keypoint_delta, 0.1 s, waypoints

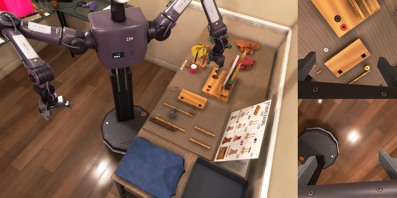R -437 906 575, 0 100 0, -95 0 -30, 110. L 464 939 988, 6 100 -7, 35 -8 -93, 110. Base. Camera 2000, 3 80 61, 100 -3 0

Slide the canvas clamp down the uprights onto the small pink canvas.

R501500498499501501499501502 L484520478480500495518499506 B500500500
